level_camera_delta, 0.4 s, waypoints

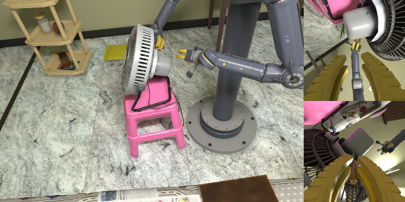R -59 926 1272, 1 1 -100, 85 -53 1, 10. L 92 804 1033, -45 47 76, -82 -55 -15, 35. Camera 1589, -7 74 66, 100 10 0

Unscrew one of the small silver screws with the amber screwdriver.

R488502498499498592491 L500500500500501501499
